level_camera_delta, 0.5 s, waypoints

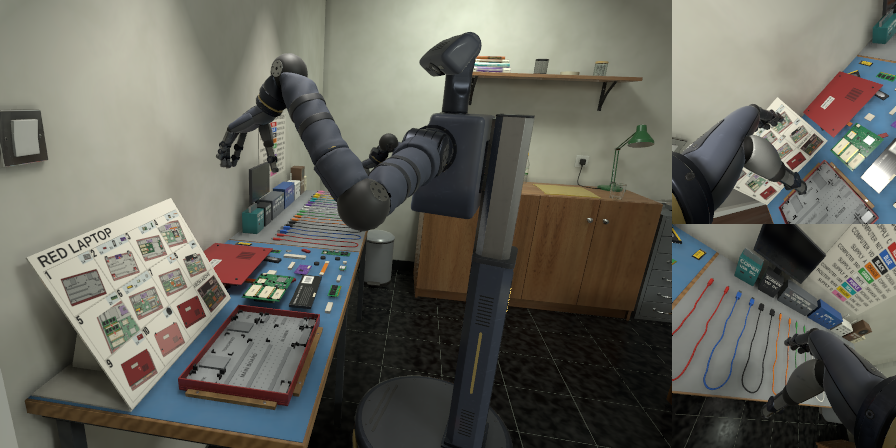R 106 348 1627, 0 100 0, -90 0 43, 96, tips 15 -12 123, 21 106 124, 4 106 125, -13 107 122, -28 104 102. L -182 150 931, 0 100 0, 90 0 -43, 96, tips 15 12 123, 21 -106 124, 4 -106 125, -13 -107 122, -28 -104 102. Base. Camera 522, 1 29 96, 100 -4 0

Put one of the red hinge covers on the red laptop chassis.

R500500500t500500500i500500500m500500500r500500500l500500500 L488563527473555501500
